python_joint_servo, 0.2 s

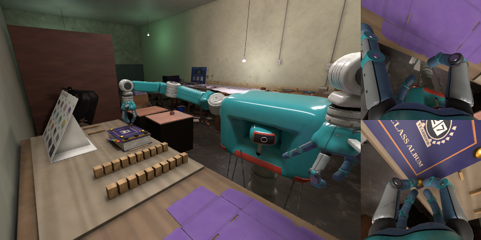R joints 61 96 -50 70 99 -98 66, 418 -642 93, -1 1 -100, 28 -96 -1, 19, tips 0 -16 122, 14 0 122, 0 16 122, -17 0 122. L joints 101 78 -65 113 -65 102 43, 396 281 180, 0 0 -100, 95 -30 0, 36, tips 0 25 111, 95 0 110, 0 -25 111, -96 0 109. Torso joints 328. Base. Camera 811 320 410, -60 -74 -30, -77 63 -1
right.servo_j([1.067, 1.678, -0.868, 1.225, 1.728, -1.714, 1.148])
right.gripper.move(0.019)
right.move_thumb(0.000, -0.016, 0.122)
right.move_index(0.014, 0.000, 0.122)
right.move_middle(0.000, 0.016, 0.122)
right.move_ring(-0.017, 0.000, 0.122)
left.servo_j([1.759, 1.367, -1.130, 1.968, -1.130, 1.782, 0.750])
left.gripper.move(0.036)
left.move_thumb(0.000, 0.025, 0.111)
left.move_index(0.095, 0.000, 0.110)
left.move_middle(0.000, -0.025, 0.111)
left.move_ring(-0.096, 0.000, 0.109)
torso.move(0.328)
base.move(0.000, 0.000, 0.000)

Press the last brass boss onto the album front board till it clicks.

right.servo_j([1.099, 1.671, -0.858, 1.205, 1.714, -1.754, 1.142])
right.gripper.move(0.024)
right.move_thumb(0.000, -0.019, 0.123)
right.move_index(0.019, 0.000, 0.123)
right.move_middle(0.000, 0.018, 0.122)
right.move_ring(-0.019, 0.000, 0.122)
left.move_index(0.097, 0.000, 0.108)
